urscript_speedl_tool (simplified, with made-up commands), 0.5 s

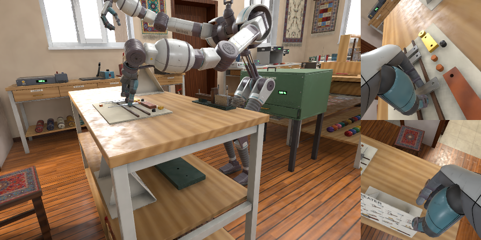R -462 -265 1610, 55 84 4, -73 50 -46, 30, tips 21 33 153, 30 83 154, 6 83 154. L -256 184 950, -14 99 -9, 52 0 -86, 7, tips 21 -39 152, 23 -78 155, 9 -54 84. Camera 1034, -1 29 96, 100 4 0

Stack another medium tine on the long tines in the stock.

right: speedl(in_tool([0.000, 0.000, 0.000, 0.00, 0.00, 0.00]), a=5)
right: rq_move(192)
right: set_thumb([0.000, 0.000, 0.000])
right: set_index([0.000, 0.000, 0.000])
right: set_middle([0.000, 0.000, 0.000])
left: speedl(in_tool([0.016, 0.025, -0.084, -0.02, 0.00, -0.14]), a=5)
left: rq_move(255)
left: set_thumb([0.000, 0.012, 0.006])
left: set_index([-0.002, -0.014, 0.006])
left: set_middle([0.000, -0.002, -0.008])
